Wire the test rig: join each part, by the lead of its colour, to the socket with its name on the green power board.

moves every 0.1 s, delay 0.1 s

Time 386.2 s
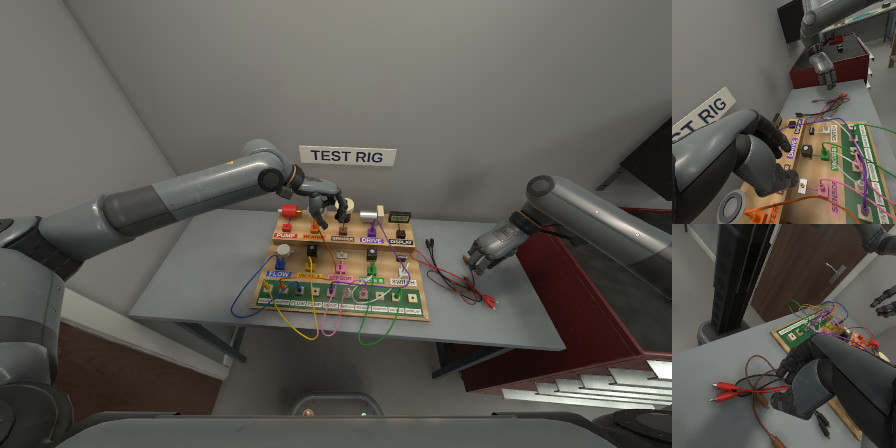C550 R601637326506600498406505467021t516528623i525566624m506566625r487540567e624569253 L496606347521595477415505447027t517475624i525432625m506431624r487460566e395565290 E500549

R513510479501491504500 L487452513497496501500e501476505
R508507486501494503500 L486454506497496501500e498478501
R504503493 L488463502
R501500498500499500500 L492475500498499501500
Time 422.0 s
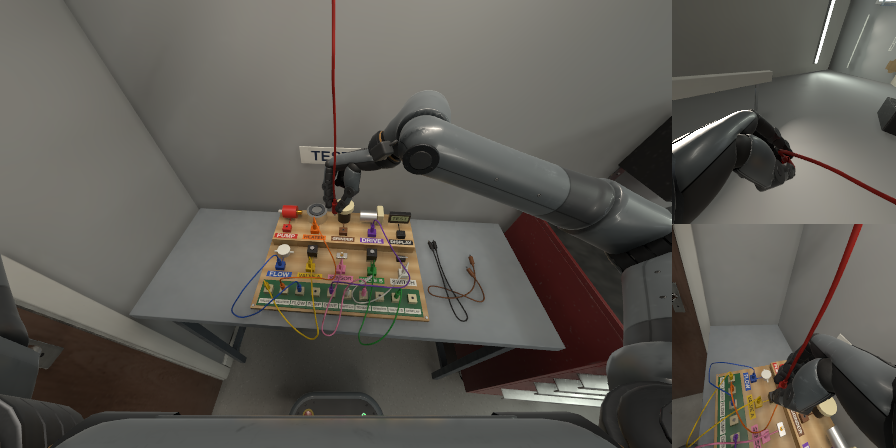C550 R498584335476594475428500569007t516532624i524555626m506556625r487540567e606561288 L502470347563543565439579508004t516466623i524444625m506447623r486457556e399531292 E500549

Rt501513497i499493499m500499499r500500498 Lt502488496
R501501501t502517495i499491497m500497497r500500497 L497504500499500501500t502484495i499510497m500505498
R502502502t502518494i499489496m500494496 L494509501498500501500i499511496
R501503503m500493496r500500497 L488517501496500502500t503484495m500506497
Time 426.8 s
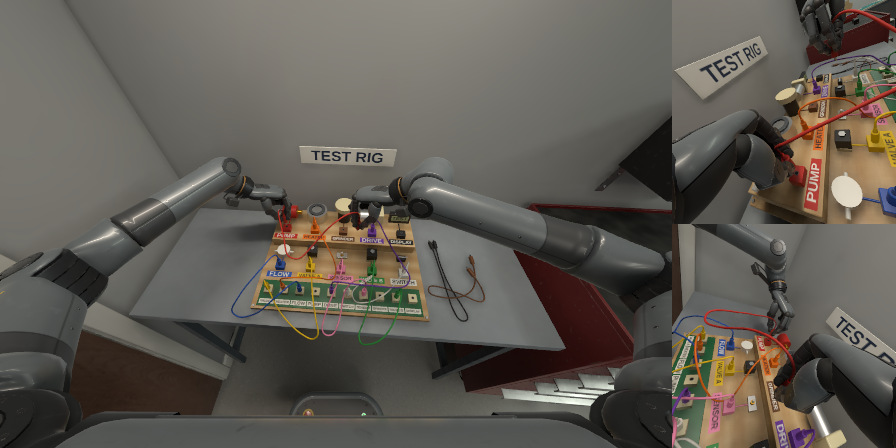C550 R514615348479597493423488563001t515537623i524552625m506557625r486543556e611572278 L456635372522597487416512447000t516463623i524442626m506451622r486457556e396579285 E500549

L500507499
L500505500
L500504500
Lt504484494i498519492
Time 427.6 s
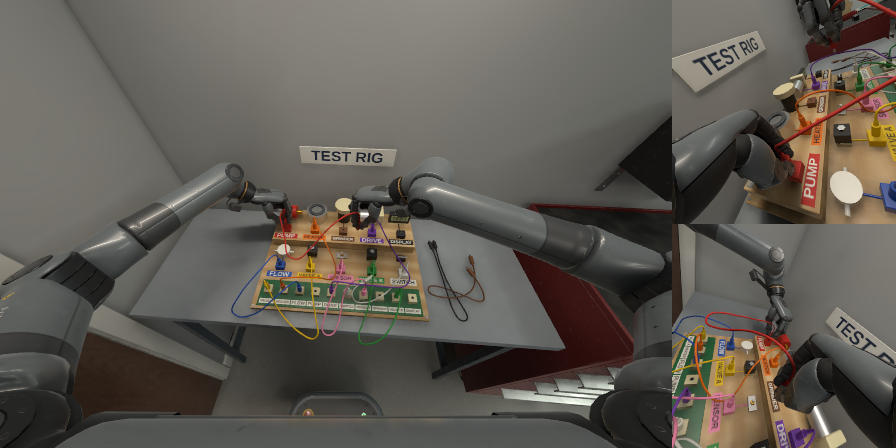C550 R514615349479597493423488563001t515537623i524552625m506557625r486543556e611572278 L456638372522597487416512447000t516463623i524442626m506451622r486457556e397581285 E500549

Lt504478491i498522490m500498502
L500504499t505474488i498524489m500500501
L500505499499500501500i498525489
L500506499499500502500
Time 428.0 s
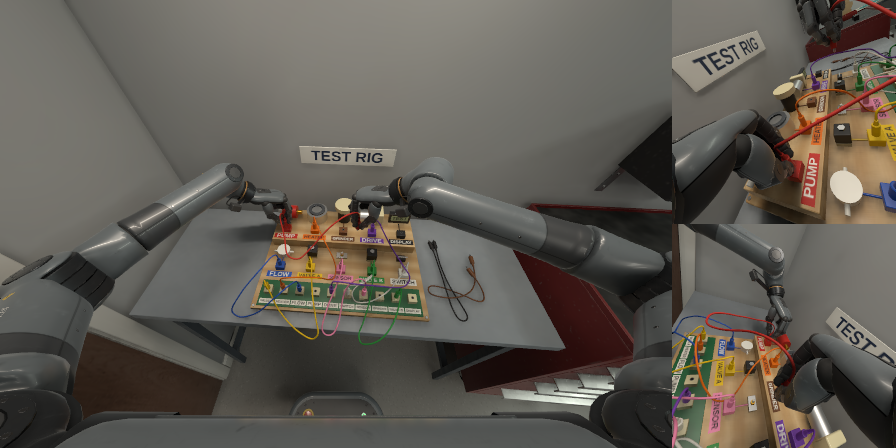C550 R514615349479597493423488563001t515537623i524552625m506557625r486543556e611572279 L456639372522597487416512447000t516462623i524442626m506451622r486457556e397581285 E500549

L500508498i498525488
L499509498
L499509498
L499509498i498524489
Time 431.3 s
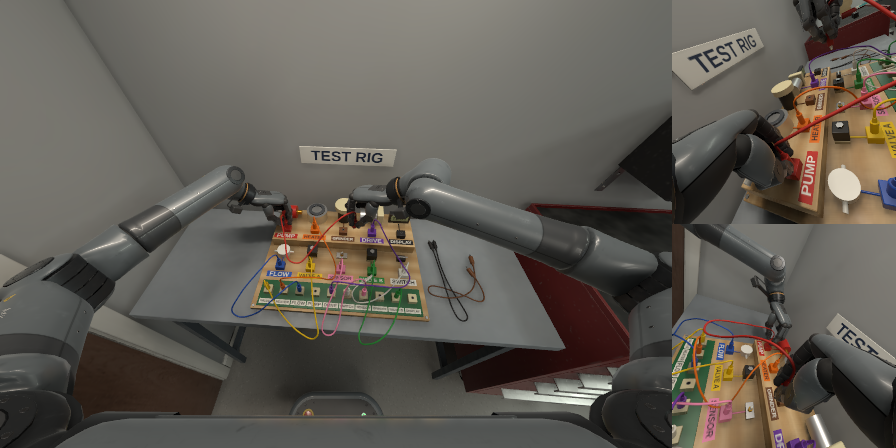C550 R511614349476597497421482559001t515537623i524551625m506557625r486543556e611573279 L455640372521597487416511447000t516462622i525439626m506453620r486457556e397582284 E500549

R470495504514492509500 L499495502i500499500m500497501
R468496502515493508500 L499489504t500503500i500498500m500496501
R465497499516496508500 L497482505t500509500i501491498m500485502r500502504
R464497496517499509500 L496475505t500510501i501492498m500484503r500503506
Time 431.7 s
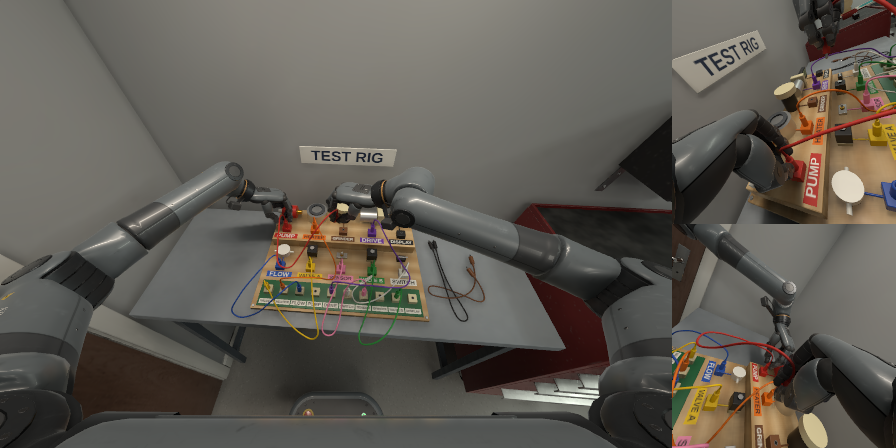C550 R497612351463592513419462544001t515537623i524551625m506557625r486543556e607579281 L455637373521597487416511447006t516465622i525437626m506449621r486457556e397581285 E500549

R463498492516503509500 L495469506i501495499m500486503r500502507
R464499489514507509500 L494465507i500500499r500501506
R466499486511511507500 L492465504t501502501i500501500m500497501r500500505
R469499483507515504500 L489466499500499501500i500501500
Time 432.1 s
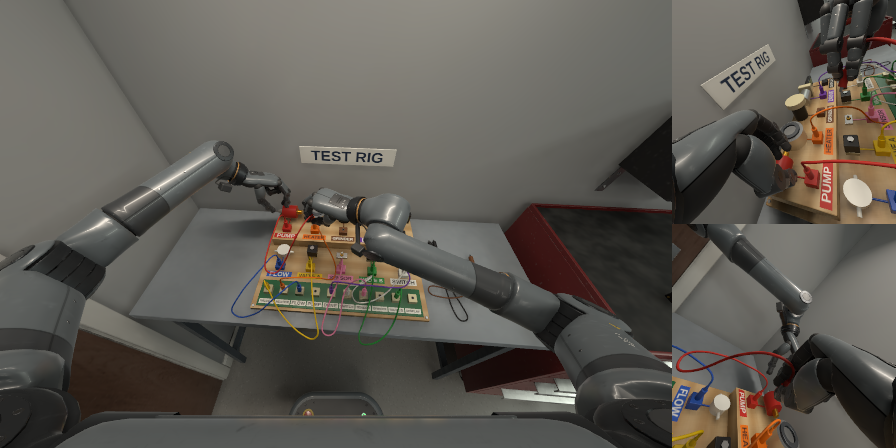C550 R481611348454582535427443538001t515537623i524551625m506557625r486543556e596598276 L453623376521597488416512447026t516474623i526431625m506433624r487460564e395576286 E500549

R474500480500516500500 L483472488499499503500m500499500
R480501479494514496500 L477480478498500504500i500501500e479482483
R488504478489510493500 L473488472497501505500
R496507480486506492500 L474495471496501505500
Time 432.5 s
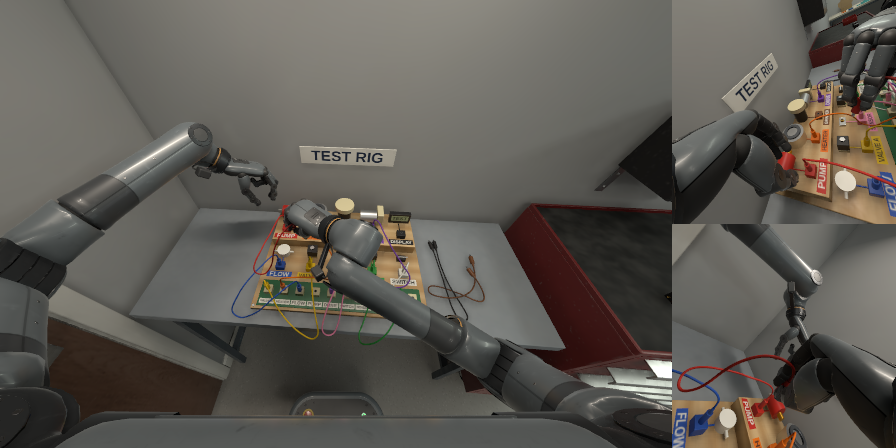C550 R471611340463583541436445554001t515537623i524551625m506557625r486543556e576618264 L444612369516598486416507446027t517475624i525431625m506432624r487459567e389569282 E500549

R504511481484502492500 L481498478496502504500
R511513480483498493500 L488500486
R517515478482496494500i499487495m500487494 L495500493499501501500
R522516476483494496500
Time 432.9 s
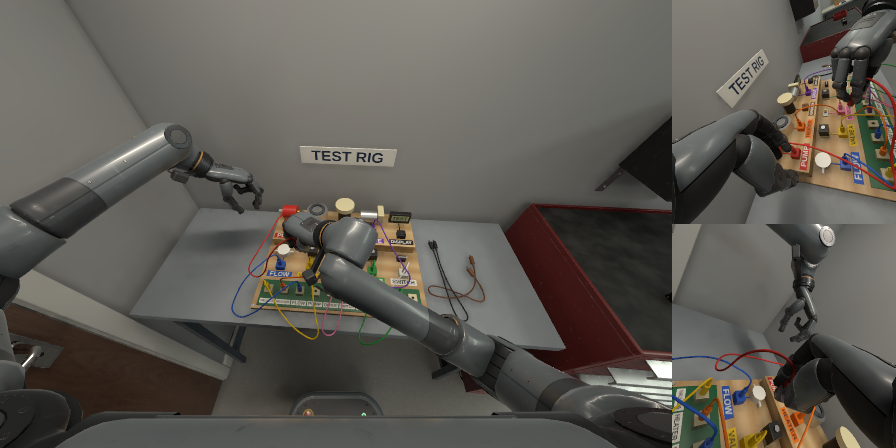C550 R474616330474594520432467566001t515537623i524551625m506557625r486543556e573618265 L436611360511598482415501448027t517475624i525432625m506432624r487459567e383565275 E500549

R525519473484493497500e521498486
R525522474486493498500e522499482
R518529481491494499500e518500481
R510536490495497500500
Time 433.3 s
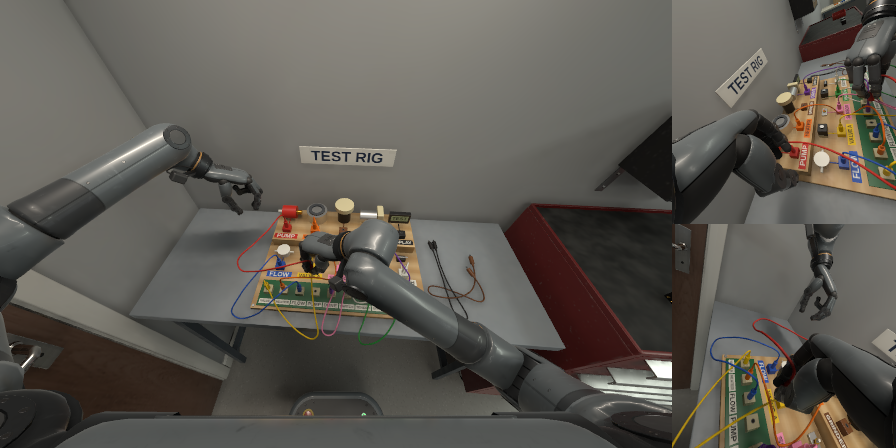C550 R483624320477597499425483565001t515536623i524551625m506557625r486543556e581617260 L436611360511598482415500448027t517475624i525432625m506432624r487459567e383565274 E500549

R503539496
R500536499
R499527501
R498517501
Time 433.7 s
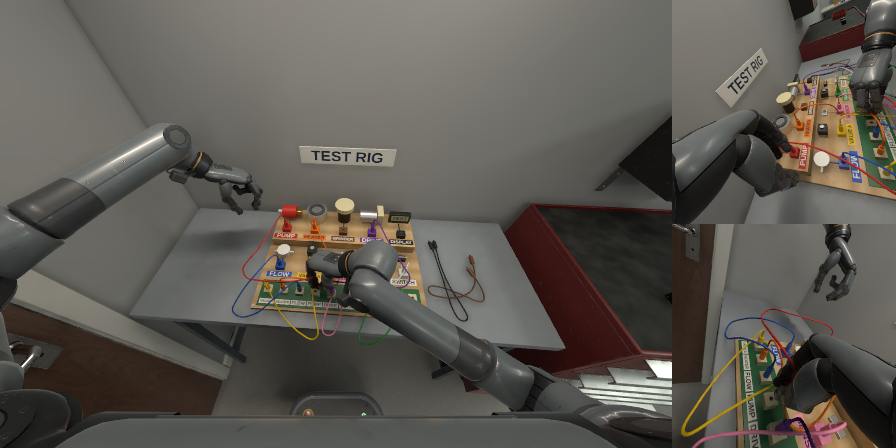C550 R486642317477597494424486563001t515536623i524550625m506557625r486543556e585618252 L436611360511598482415500448027t517475624i525432625m506432624r487459567e383565274 E500549

R497509502
R497505502
R497504501
R499506500
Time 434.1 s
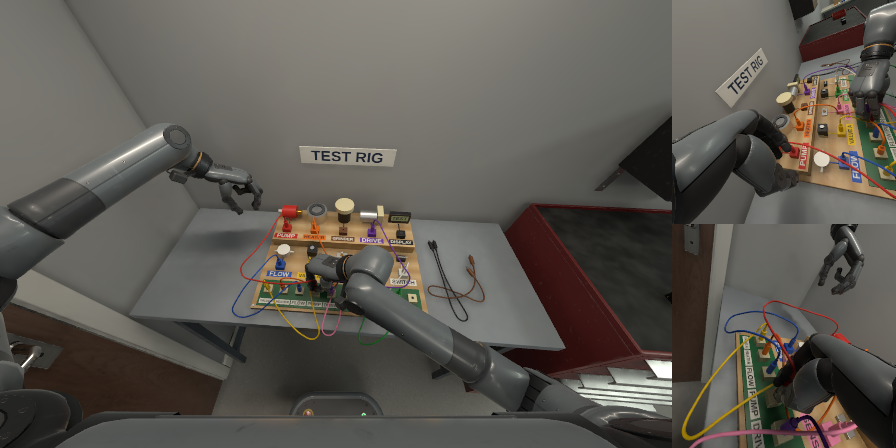C550 R484646318477597494424486563001t515536623i524550625m506557625r486543556e584619252 L436611360511598482415500448027t517475624i525432625m506432624r487459567e383565274 E500549

R500506500
R501505500
R500505500
R500505500
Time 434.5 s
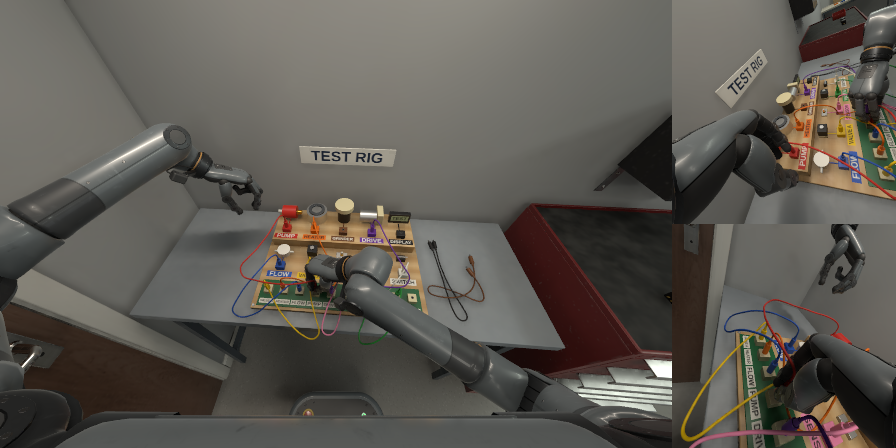C550 R484646318477597494424485563001t515536623i524550625m506557625r486543556e583619252 L436611360511598482415500448027t517475624i525432625m506432624r487459567e382565275 E500549

hold
hold
hold
L500500501
hold
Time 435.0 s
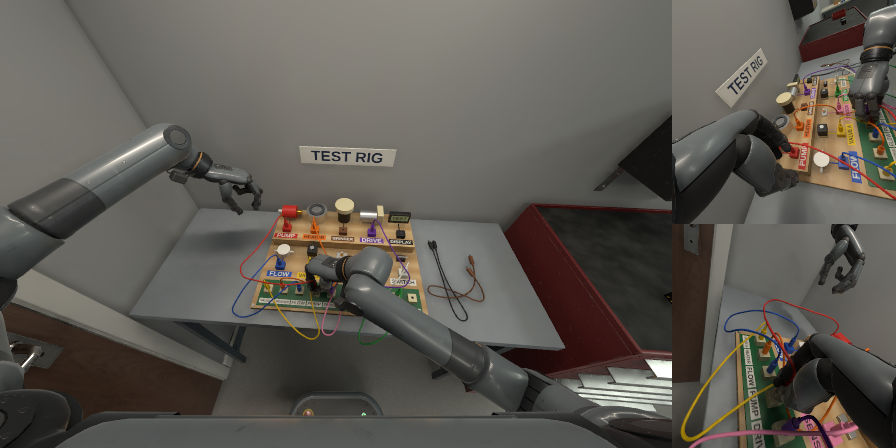C550 R484646318477597494424485563001t515536623i524550625m506557625r486543556e583619252 L436611360511598482415500448027t517475624i525432625m506432624r487459567e382565275 E500549

L500500502
hold
hold
hold
R500506499
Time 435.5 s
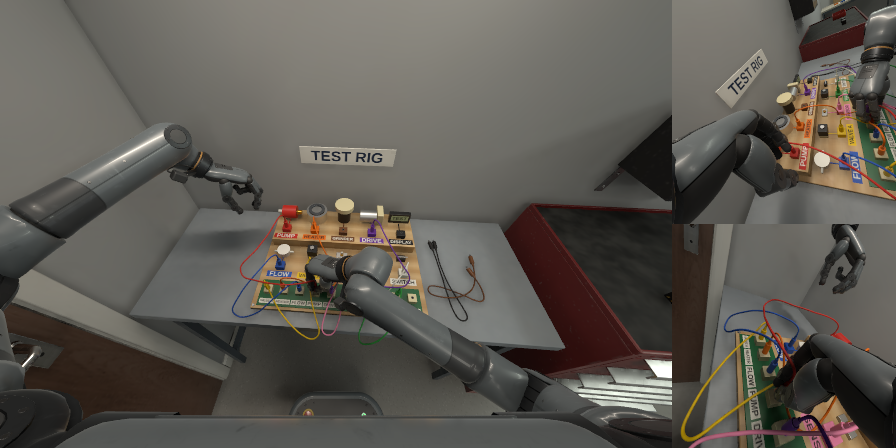C550 R484646318477597494424485563001t515536623i524550625m506557625r486543556e583619252 L436611361511598482415500448027t517475624i525432625m506432624r487459567e383565275 E500549

R501508499500499500500
R501509499
R501510499
R501510499
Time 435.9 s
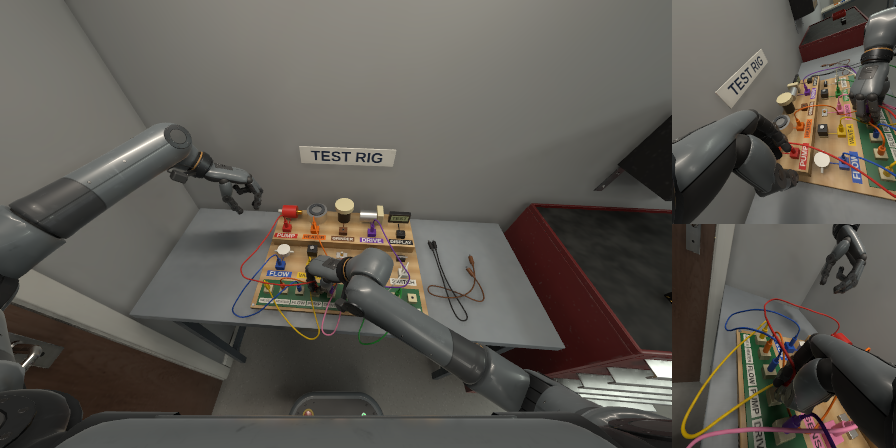C550 R484647318476597495423485562000t514536623i524549625m506557625r486543556e584619252 L436611361511598482415500448027t517475624i525432625m506432624r487459567e383565275 E500549

R501511498
R501512498
R500512499
R501512499
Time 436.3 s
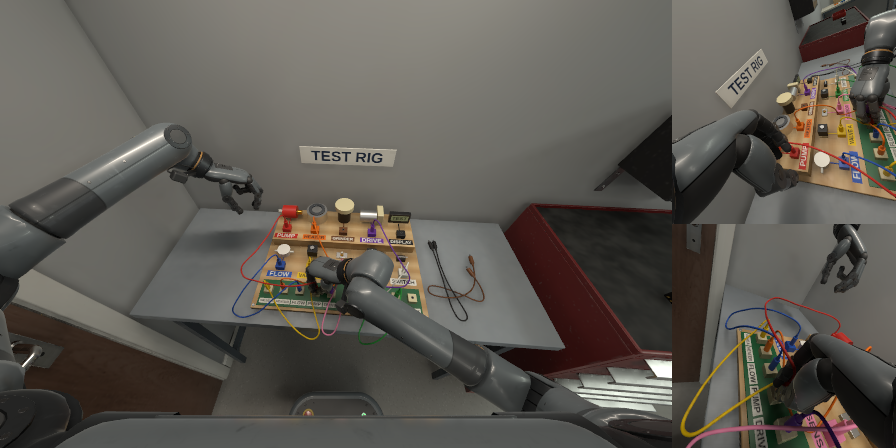C550 R485648318476597495423484562000t514537623i524549624m506557625r486543556e584619251 L436611361511598482415500448027t517475624i525432625m506432624r487459567e383565275 E500549

R501513499 L500501501
R501515499
R501516499
R500500502500500500500
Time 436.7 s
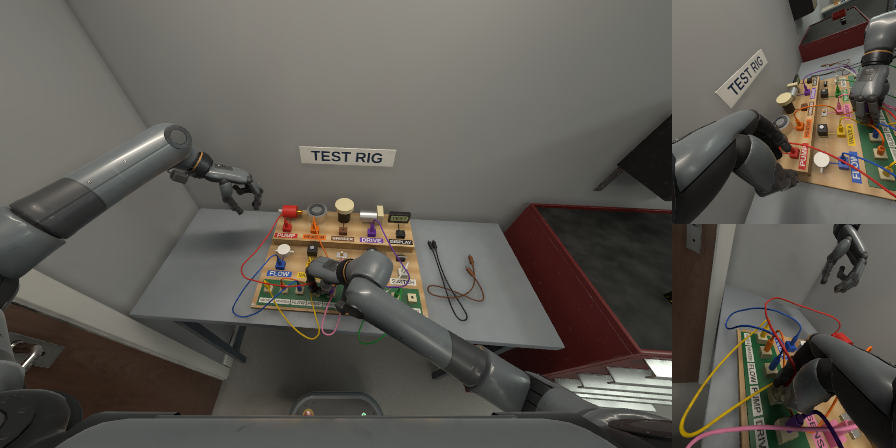C550 R484649319476597496423483562000t514537623i524549624m506557625r486543556e584619251 L436611361511598482415500448027t517475624i525432625m506432624r487459567e383565275 E500549

R500500502
hold
hold
hold
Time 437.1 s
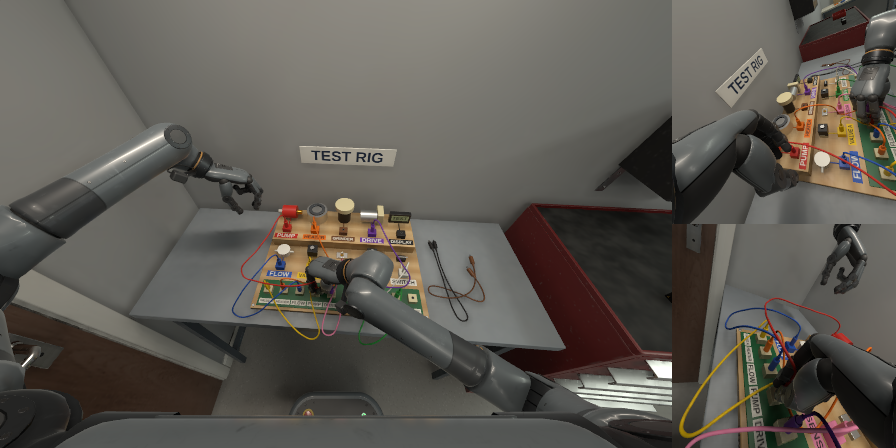C550 R484648318476597496423484562000t515536623i524549624m506557625r486543556e584619250 L437611361511598482415500448027t517475624i525432625m506432624r487459567e383565275 E500549

hold
R500500501
R500498501
hold
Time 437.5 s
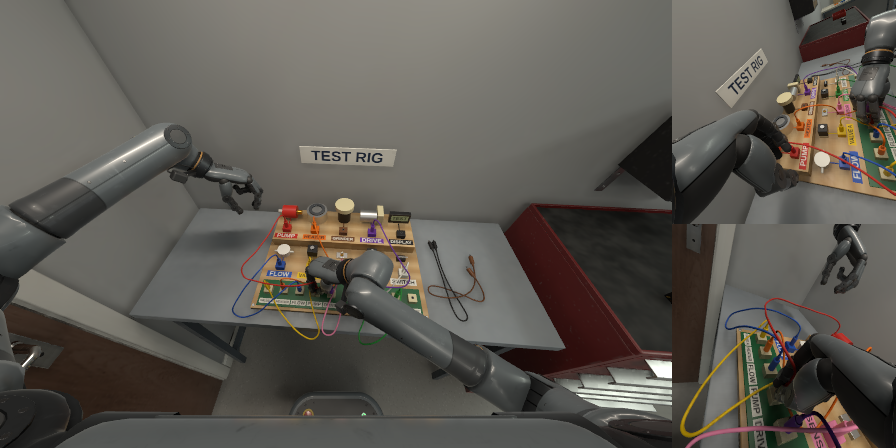C550 R484648318476597496423484562000t515536623i524549624m506557625r486543556e584619250 L436611361511598482415500448027t517475624i525432625m506432624r487459567e383565275 E500549

hold
L502499500t500502500i500497500m500497500
Rt504516494i500496497m500492495r500499502 L504498500t500505500i500495500m500495500
Rt503502498i501508500m500501498r500497506 L505498500
R500497501t502493500i501516500m500508499r500498506 L506498501
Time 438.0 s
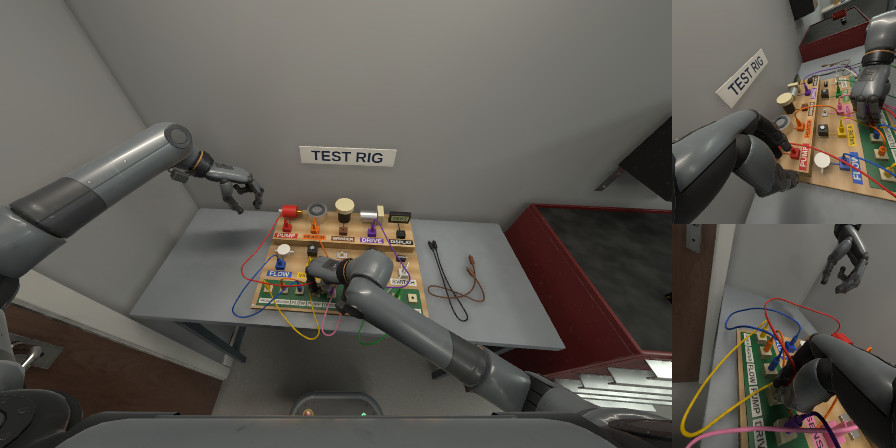C550 R484648318476597496423484562000t515536623i524549624m506557625r486543557e584619251 L437611361511598482415500448031t517477624i526429625m506429624r487459567e383565275 E500549

R501493501t502491501i502517501m500508500r500499506 L507496501499499499500
R502489502t501490501i501515500m500507500r500500506 L509495500
R503482503t500495500i501506500m500505500r500500504 L510495500
R505473505t500499500i500501500m500502500 L512494500
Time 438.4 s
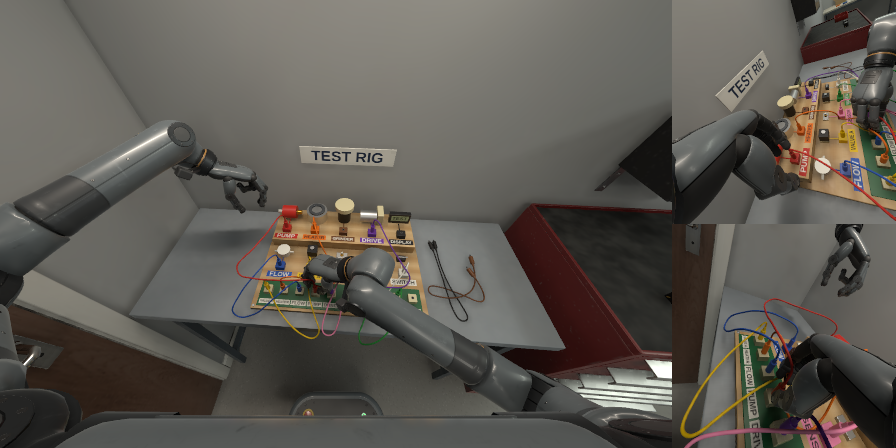C550 R485646318476597496424483562020t517529623i525566624m506565624r487540564e585619251 L440609361512597481415500447037t517480624i526427625m506427624r487459567e384565276 E500549

R507466507i500498500m500499500 L513493500500499499500
R507463508i500498500 L513493500499499499500
R506460507 L515492500499499499500
R506460507500499499500 L517491500499499499500
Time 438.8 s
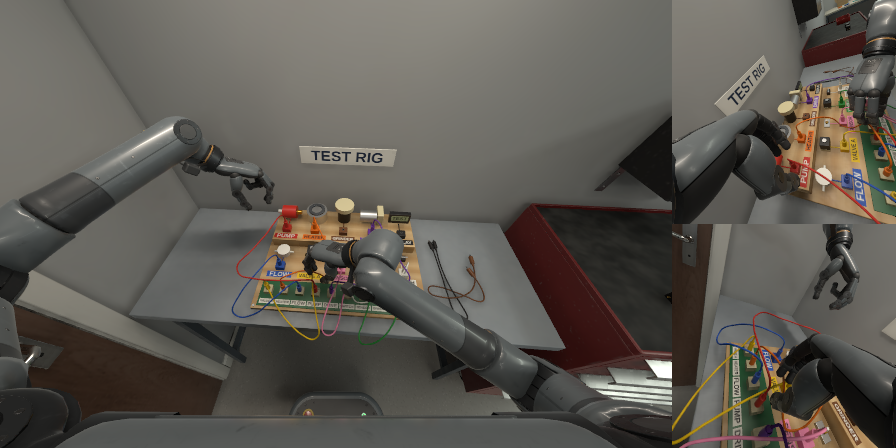C550 R487632321476597496424483562022t517527623i525566624m506566624r487540567e586616257 L446606361513597481416501446037t517480624i526427625m506427624r487459567e384565277 E500549

R509467513501498498500 L518490500499499499500
R513475521502496498500 L518491499
R519484531504495497500 L518491499499499499500
R525490538506493496500 L518490499
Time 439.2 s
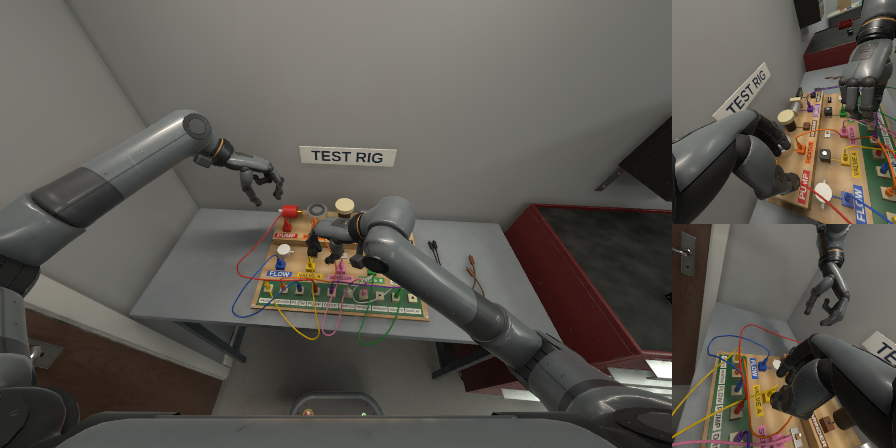C550 R492617327478598497421484560022t517528623i525566624m506566624r487540567e588611267 L453602361514597480416501445037t517480624i526427625m506427624r487459567e386565280 E500549

R531494540506492495500 L518490499499499499500
R535494538507493495500 L518490498498499499500
R538495535507493495500 L518489497
R540496532507493494500 L518489497499499499500e504495506
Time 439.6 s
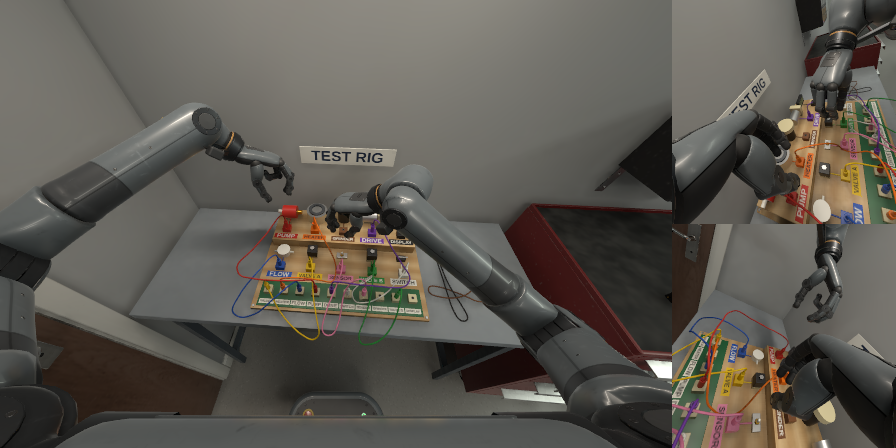C550 R504614344485599504414485549022t517528623i525566624m506566624r487540567e593603274 L461598360516596478417501444037t517480624i526427625m506427624r487459567e388564283 E500549

R543496529506493494500e511485505 L517488497e504494506
R545497526505492494500 L517489497499499499500e505495507
R546497523504492494500 L517490497e505498506
R548497521503493493500 L517489497499500499500
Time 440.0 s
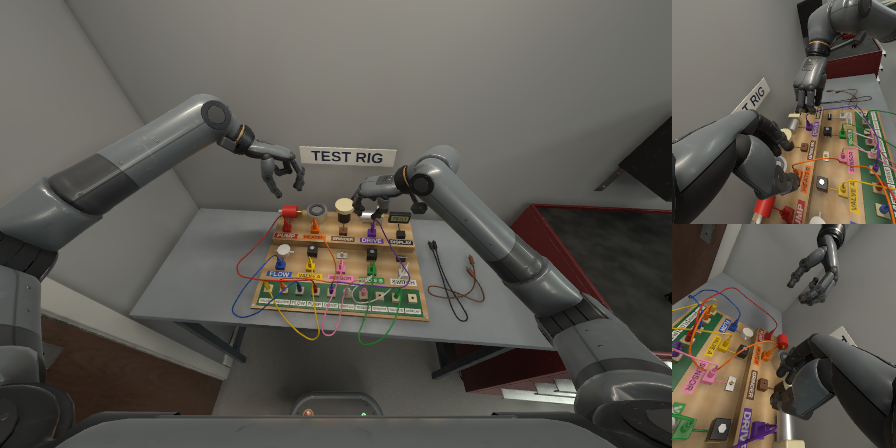C550 R523612357493599512408489538022t517528623i525566624m506566624r487540567e598597276 L469593359517596477418501443037t517480624i526427625m506427624r487459567e390562285 E500549

R550497518501493494500 L517488496498500499500
R550497515500493495500 L516489495
R551497513500493495500 L516489495499499500500
R551499511499493495500 L516489496499499499500
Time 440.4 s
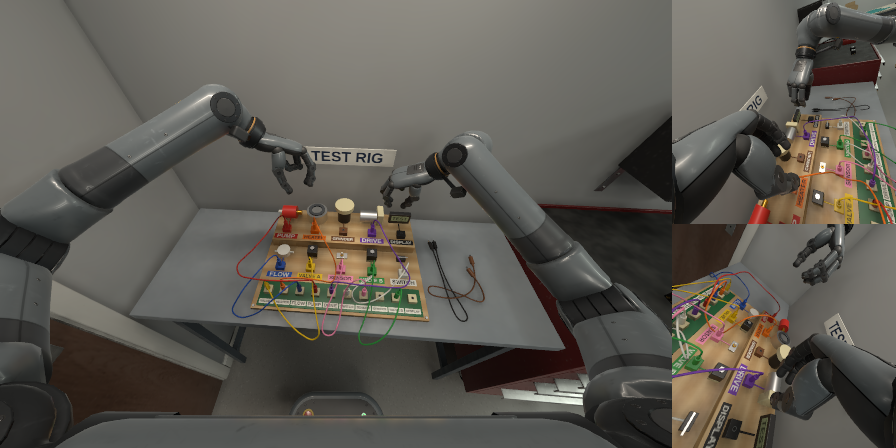C550 R545611366500599514404496527022t517528623i525566624m506566624r487540567e603589277 L476589357518595475418500443037t517480624i526427625m506427624r487459567e393562288 E500549

R552503508498492496500 L515490496499499499500
R550507506497492497500 L513491496
R547516503496492498500 L511492496499500500500
R541525501496492499500 L510493497
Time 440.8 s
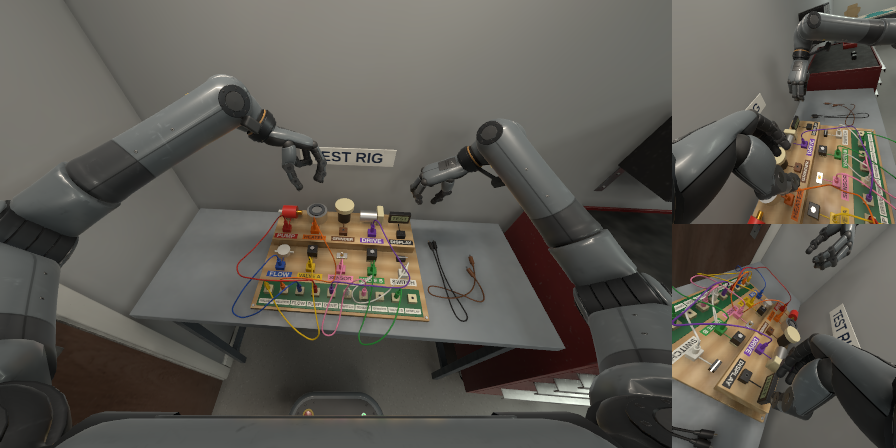C550 R565612369504599512401501517022t517528623i525566624m506566624r487540567e605584279 L482585356519595474419500442037t517480624i526427625m506427624r487459567e395561291 E500549

R532536498496491500500 L509493497499500499500
R521543497496491501500 L508494497
R509546497495492501500 L506495498499499500500
R500544497496493501500 L505496499
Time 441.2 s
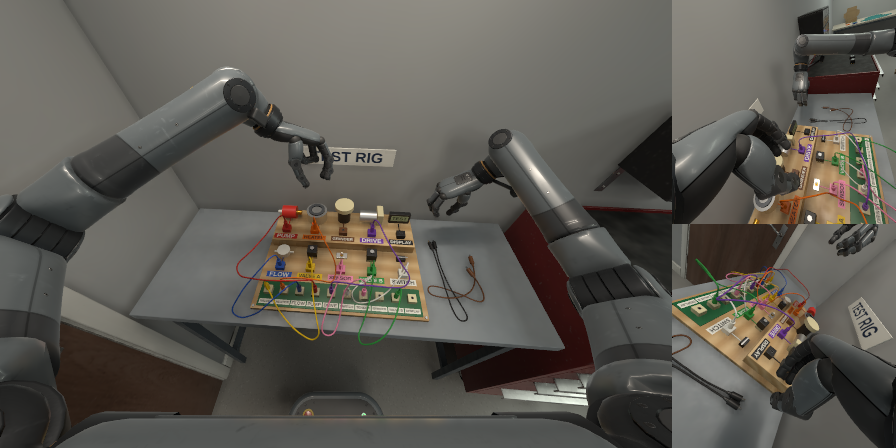C550 R582627369502600506400502502022t517528623i525566624m506566624r487540567e603584282 L487581354520594472419500442037t517480624i526427625m506427624r487459567e397560292 E500549

R495533497497495501500 L504497499
R495520498498497501500 L503498498
R497509499 L502498498
hold
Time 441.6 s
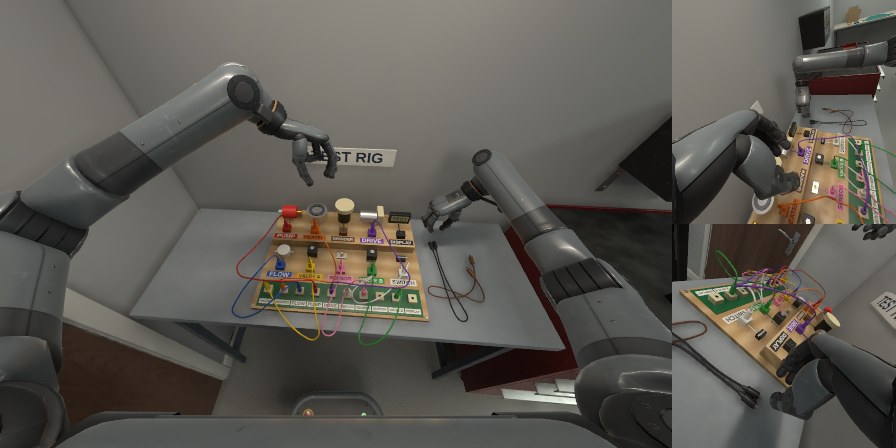C550 R581641368500600500400500495022t517528623i525566624m506566624r487540567e597586286 L489580354520594472419499441037t517480624i526427625m506427624r487459567e398559293 E500549

hold
R500500500
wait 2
L500500499
hold
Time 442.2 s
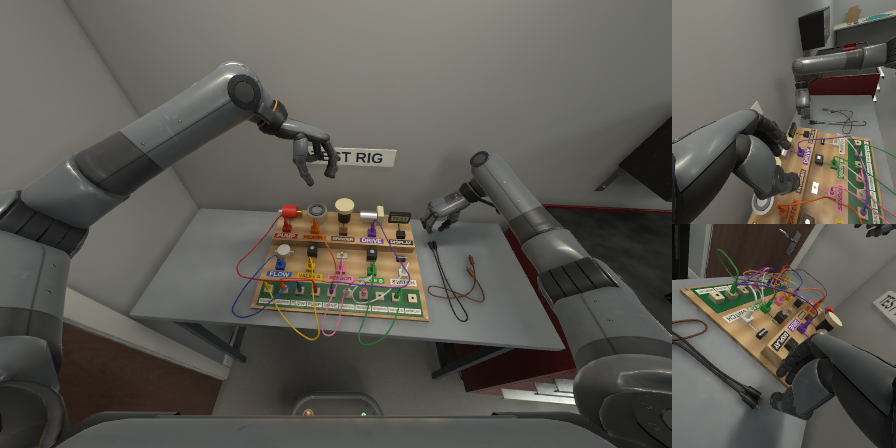C550 R581642368500600500400500494022t517528623i525566624m506566624r487540567e597586286 L489580354520594472419499441037t517480624i526427625m506427624r487459567e398559293 E500549

hold
hold
R498505498
R497511495
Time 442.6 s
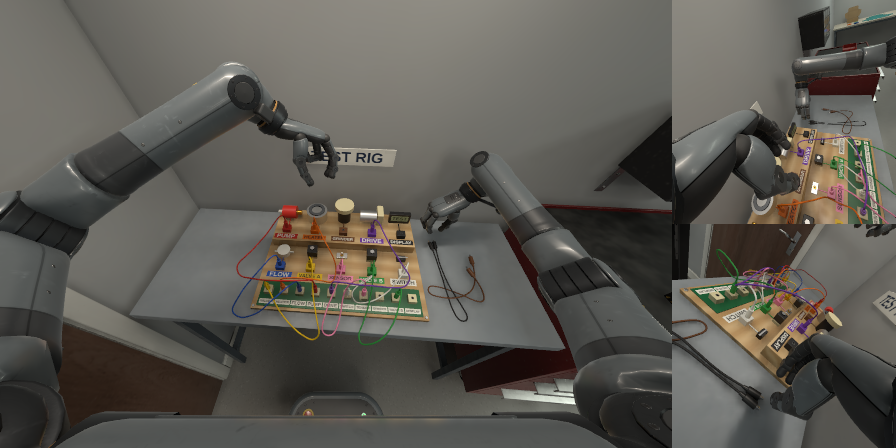C550 R581642368500600500400500494022t517528623i525566624m506566624r487540567e597586286 L489580353520594472419499441037t517480624i526427625m506427624r487459567e398559293 E500549

R495518493500499499500
R494521492
R495521494501499499500
R497517496
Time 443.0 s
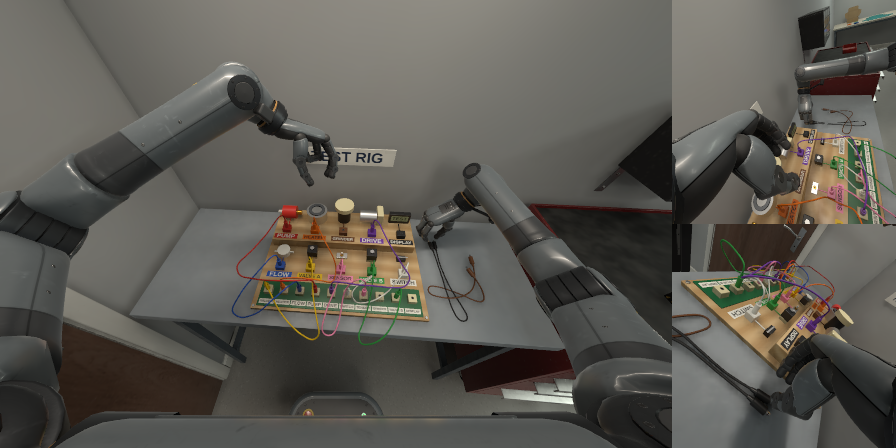C550 R579651365501600500400501493022t517528623i525566624m506566624r487540567e596590284 L489580353520594472419499441037t517480624i526427625m506427624r487459567e398559293 E500549

R498512498
R500508499
R501504497
R501502495
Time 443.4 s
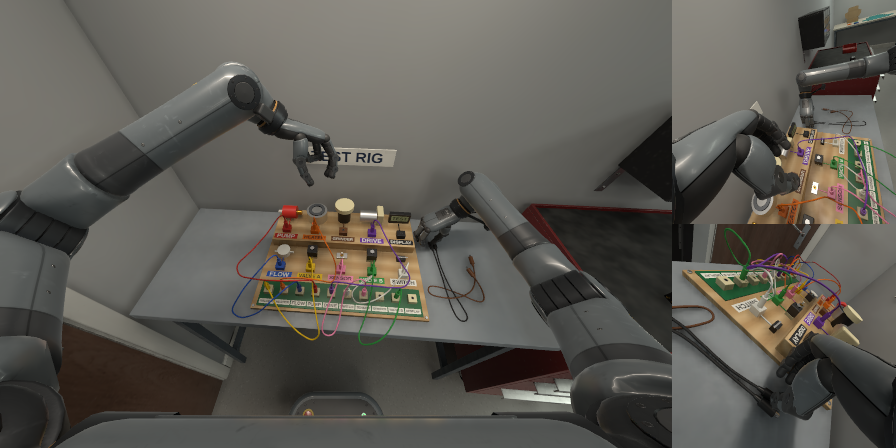C550 R578655364501600501400501493022t517528623i525566624m506566624r487540567e595592283 L489580353520594472419499441037t517480624i526427625m506427624r487459567e398559293 E500549

R501502494
R500502495
R500503499
R500503504
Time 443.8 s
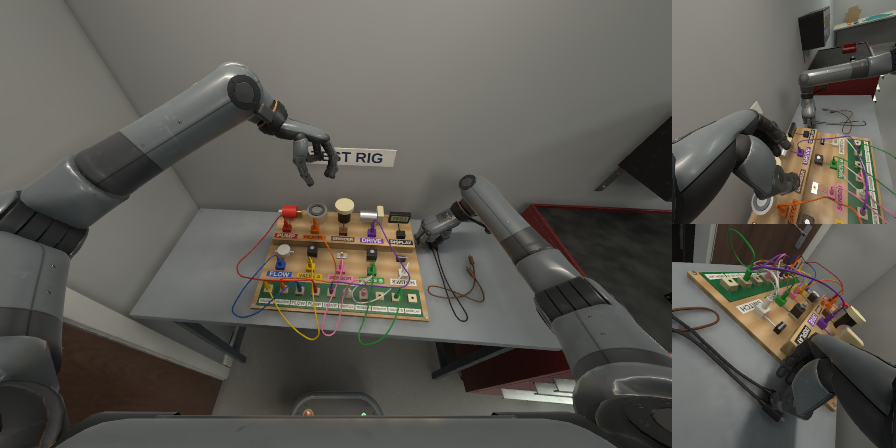C550 R578656362501600501400501493021t517528623i525566624m506566624r487540567e597593281 L489580353520594472419499441037t517480624i526427625m506427624r487459567e398559293 E500549

R499503506 L499500500
R499503505
R500503502 L500500500
R500503499t499500500
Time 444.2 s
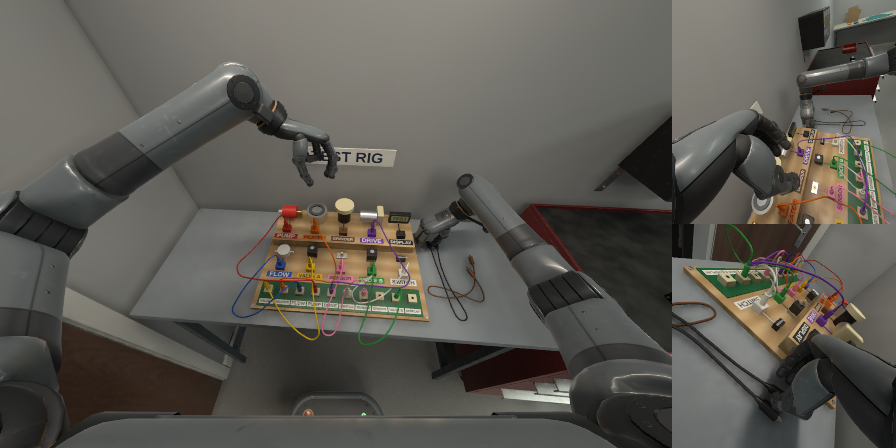C550 R578657364501600501400501493021t517528623i525566624m506566624r487540567e595592283 L489580353520594472419499441037t517480624i526427625m506427624r487459567e398559293 E500549

R500503497
R500502497
hold
hold
